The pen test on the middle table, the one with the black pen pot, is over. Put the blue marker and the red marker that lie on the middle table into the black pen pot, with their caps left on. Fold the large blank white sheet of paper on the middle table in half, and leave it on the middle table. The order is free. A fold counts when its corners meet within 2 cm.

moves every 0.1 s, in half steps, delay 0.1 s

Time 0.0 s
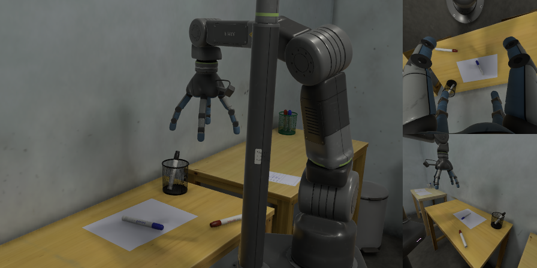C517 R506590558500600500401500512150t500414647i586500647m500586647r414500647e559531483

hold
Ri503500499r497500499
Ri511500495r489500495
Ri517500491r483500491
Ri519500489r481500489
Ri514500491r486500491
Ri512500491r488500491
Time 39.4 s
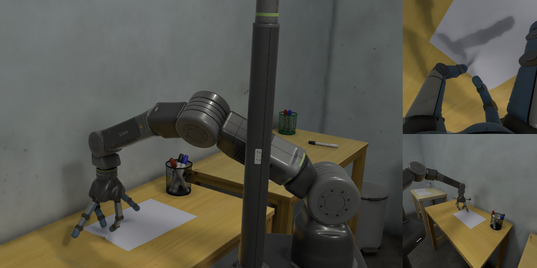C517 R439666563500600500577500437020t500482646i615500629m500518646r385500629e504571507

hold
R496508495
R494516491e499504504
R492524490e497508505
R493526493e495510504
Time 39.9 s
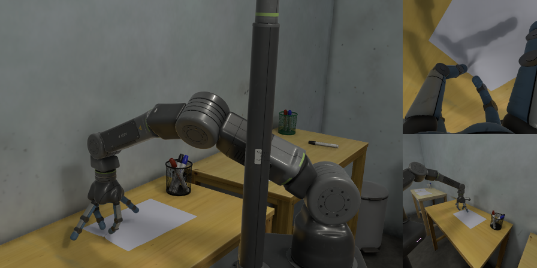C517 R438668562500600500577500436020t500482646i615500629m500518646r385500629e504572508

R496528495e494512501
R498526496
R501516498
hold
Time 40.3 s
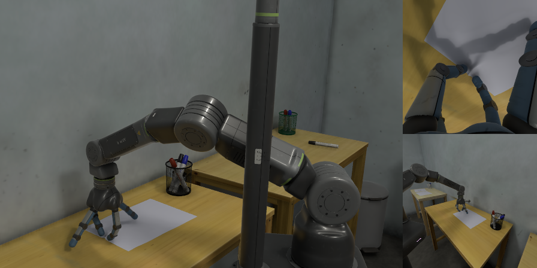C517 R437672561499600500577501436019t500483646i615500629m500518646r385500629e503574508

R501508498m501500501
hold
Rt500503499i498500502m500496498r502500502
Rt500503500i502500498m500498500r498500498
Rt500504500m500498500
Rt500504500i502500498m500498500r498500498
Rt500504500m500498500
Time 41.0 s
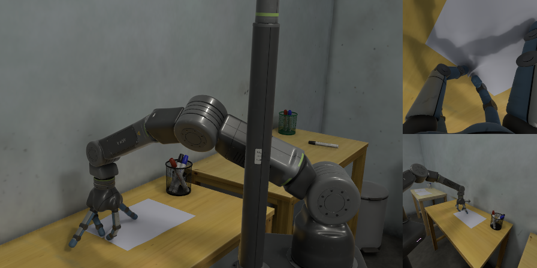C517 R437672561499600500577501436012t500487645i615500629m500515645r385500629e503574508

R501506498t500504500m500498500
Rt500504499m500498500
Rt500504499m500498500
Rt500504499m500498500
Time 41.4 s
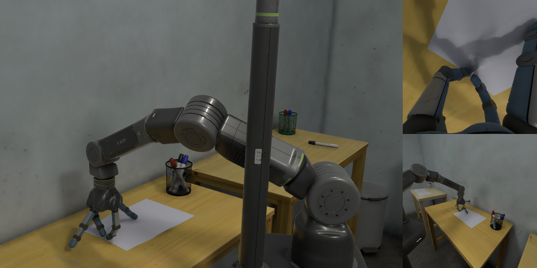C517 R437672561499600500577501436005t500492645i615500629m500513645r385500629e503574508

Rt500504499m500498500
Rt500505499m500498500
Rt500505498m500498500
hold
hold
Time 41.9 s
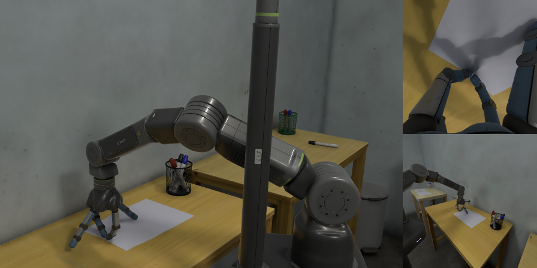C517 R437672561500600500577500437001t500495644i615500629m500512645r385500629e503574508

R502492501498500503500
R502476501494500505500m500497500
R505452503489502509500e511478498
R507436505485504511500e512474494
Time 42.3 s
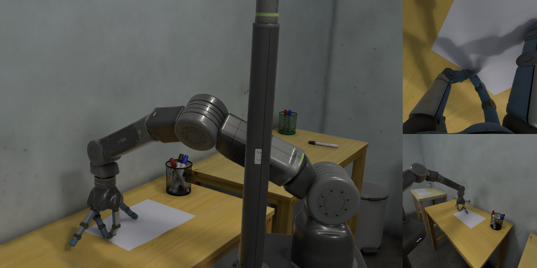C517 R437670561497600498577500436000t500496644i615500629m500511646r385500629e504571508

R507426507481504516500m500496498e515472493
R509424509480504518500e514474498
R509438509481504516500e511482498
R505454506486504512500m500496498e507490497
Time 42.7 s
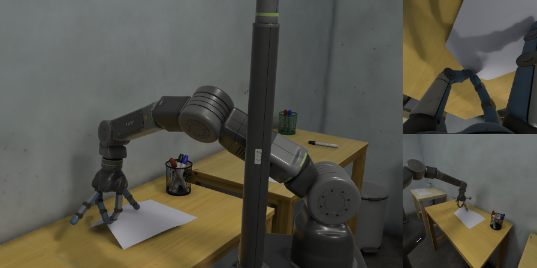C517 R439656562487598487575501434000t500496644i615500629m500511646r385500629e507567507

R504476505e503496500
R502490501496502502500e500498500
R500498500
hold
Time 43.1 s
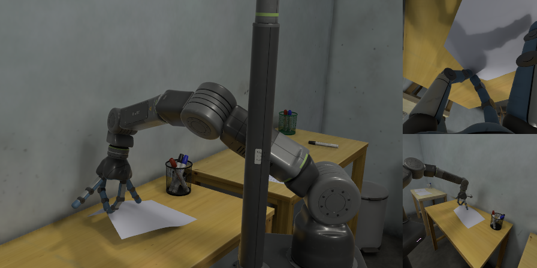C517 R439652563483597482574501433000t500496644i615500629m500511646r385500629e507566507

R500500500
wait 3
R503488502497500505500e503498500
R505472506491502509500e507490505
R509452511484506516500e510486507
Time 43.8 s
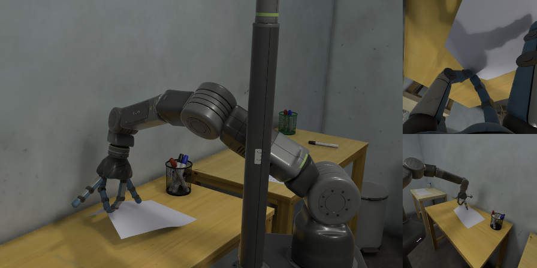C517 R440650563481596480574501433000t500496644i615500629m500511646r385500629e507566507

R512438514479510519500e512484511
R516428516474512526500
R516424519473514528500
R518422523472514529500
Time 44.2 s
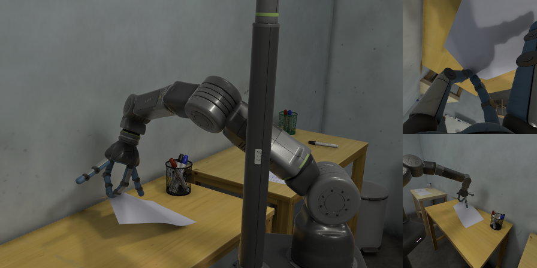C517 R442637566465588468569501427000t500496644i615500629m500511646r385500629e511561510

R519424521472514529500e531470529
R521424522474514530500e525476523
R521424522474514530500
R523426523475516532500
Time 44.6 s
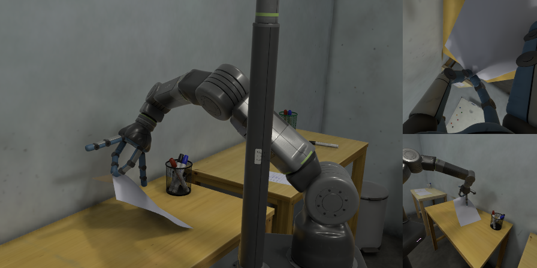C517 R445622569446573458562501421000t500496644i615500629m500511646r385500629e517556515

R526428526475516532500
R526432526477516533500
R526436528477516533500
R529440532480518532500
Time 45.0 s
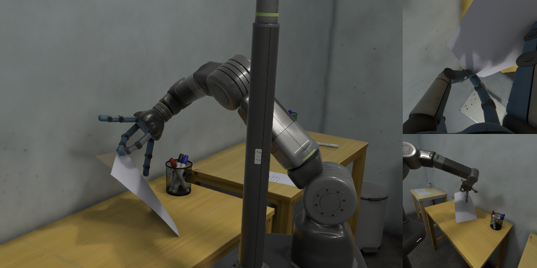C517 R449609574428553455553500415000t500496644i615500629m500511646r385500629e523551519

R532444535481518533500e518490515
R547456545484514530500e512498521
R562472554487512525500
R581500555491508516500
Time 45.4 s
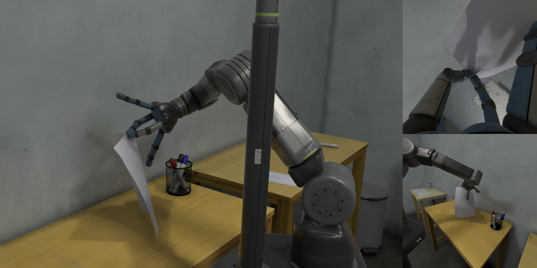C517 R457600582415534459544500410000t500496644i615500629m500511646r385500629e526549523

R591530547e513512548
R587564539500500500500e509518550
R573584535503498492500e500526549
R555592526506498485500
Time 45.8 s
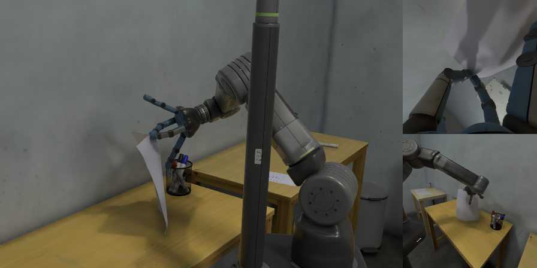C517 R473609590414532460543500410000t500496644i615500629m500511646r385500629e528552532

R542586520509500480500
R528566512509500480500
R516546509509500484500
R507524505505500489500
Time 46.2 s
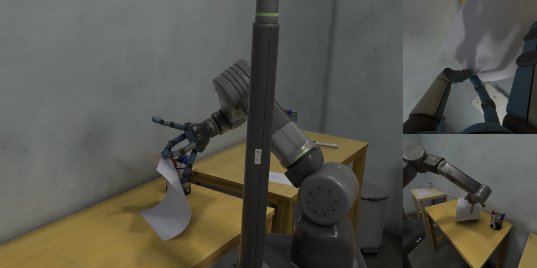C517 R479622593419543461543500410000t500496644i615500629m500511646r385500629e525557534

R502510501
hold
hold
hold
R504504498502496497500
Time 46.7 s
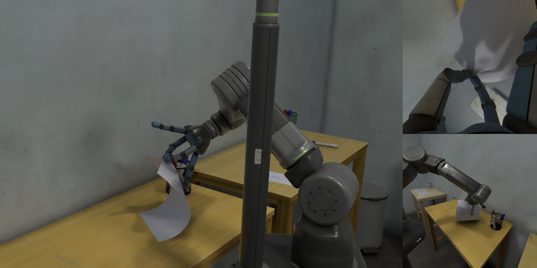C517 R479624593420546462543500410000t500496644i615500629m500511646r385500629e524557534

R506508495507492493500
R510514490512486486500
R512518486514484483500
R513524485518482478500
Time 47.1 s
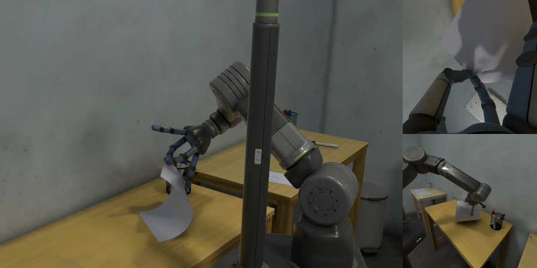C517 R481626592426554460549503413000t500496644i615500629m500511646r385500629e523557532

R510528485517484475500
R504532483517486473500
R502534484517492473500
R493536485516496470500e480502462
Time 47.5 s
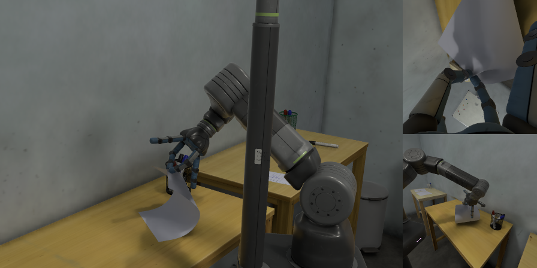C517 R483632589439569460557503418000t500496644i615500629m500511646r385500629e519558527

R485536487515498469500
R475538490513500468500
R471540489513500468500
R470544491513500468500
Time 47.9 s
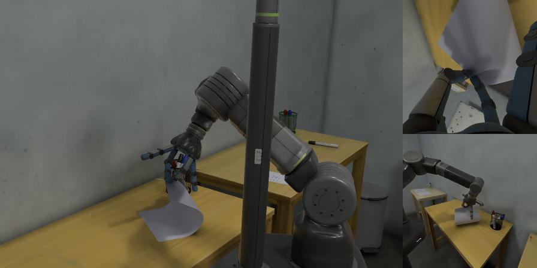C517 R480640587455583467558498418000t500496644i615500629m500511646r385500629e514560520

R470544491513500468500
R473546490513500468500
R473546490515500469500
R474552489515500469500
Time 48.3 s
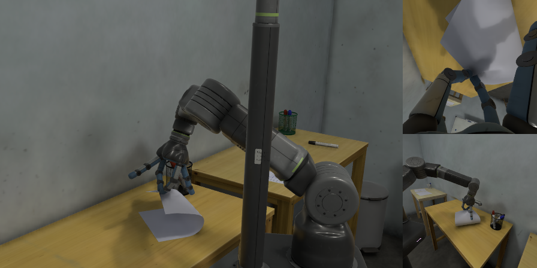C517 R475648585474593474557493418000t500496644i615500629m500511646r385500629e508567514

R475554490513500468500
R474558489512500469500
R475560490512500472500
R478556489511500478500e479542485
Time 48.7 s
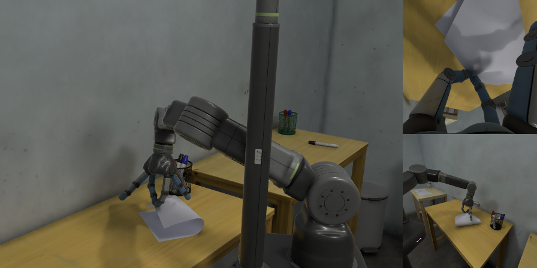C517 R470659584493598482555489417000t500496644i615500629m500511646r385500629e502577510

R486544492507500483500e489524495
R491526496e496508502
hold
hold
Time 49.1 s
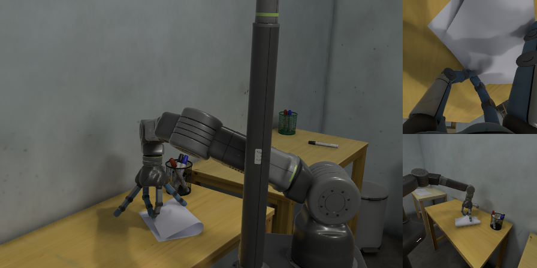C517 R469665583500599485554487417000t500496644i615500629m500511646r385500629e500580509

hold
R499500504503504502500
R497500508505510503500e504488498
R495502511508512506500e504486498
R495504511507512507500
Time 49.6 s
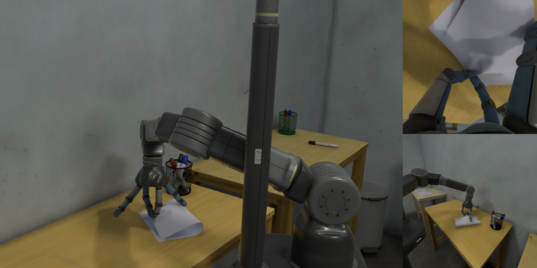C517 R468665584498599487551490415000t500496644i615500629m500511646r385500629e501579509

R495508507504508512500
R497512505500506514500
R496514502497502518500
R499516502493500517500
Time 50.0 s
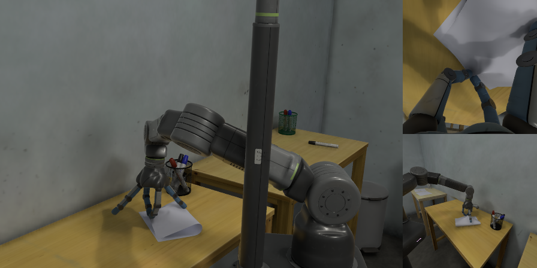C517 R467667585490599489548495412000t500496644i615500629m500511646r385500629e502577509

R500514500492500514500
R501514498492500511500
hold
hold
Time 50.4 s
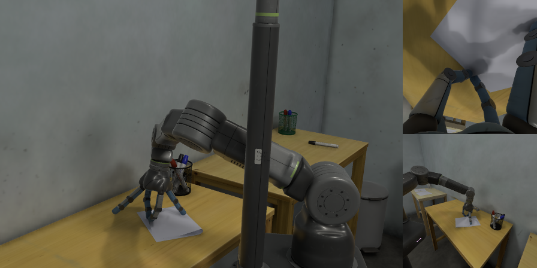C517 R467669585482597485548495412000t500496644i615500629m500511646r385500629e502576512

hold
hold
Ri504500496m500490495r496500495e505490506
R500502500e514476515
Rm500490496e523464523
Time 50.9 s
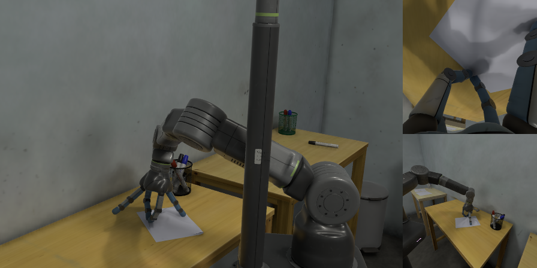C517 R467669585481597485548495412000t500496644i617500626m500511646r385500628e503575513

Rr495500495e526462526
Rt500499500i498500502m500495498r497500497e528464527
R500498500t500486503i495500505m500508501r499500500e524470522
R500496500t500477502i494500506m501515500r502500502e518478515
